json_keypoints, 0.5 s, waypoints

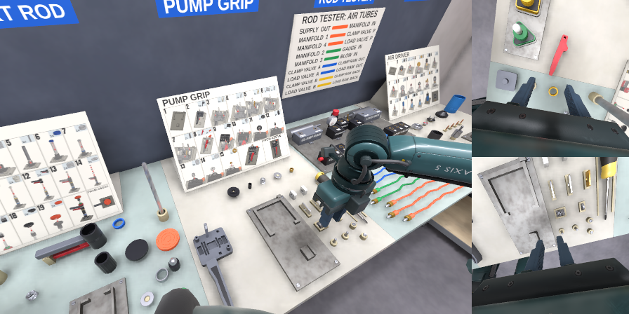R 338 -300 109, 0 0 -100, 18 -98 0, 26. L 257 462 113, -6 24 -97, 97 23 0, 59. Base. Camera 112 -20 540, 74 -18 -65, -23 -97 0
{"right": {"points": [338.6, -299.8, 229.1, 334.1, -277.6, 109.1, 342.5, -322.4, 109.2]}, "left": {"points": [263.9, 432.6, 229.2, 295.5, 470.9, 113.0, 218.7, 452.5, 112.9]}, "base": [0.0, 0.0, 0.000]}

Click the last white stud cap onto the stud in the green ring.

{"right": {"points": [339.5, -299.5, 229.0, 334.0, -277.5, 109.0, 342.8, -322.2, 109.1]}, "left": {"points": [291.8, 414.4, 232.3, 331.8, 458.2, 116.5, 236.1, 427.7, 115.5]}, "base": [0.1, 0.0, 0.000]}
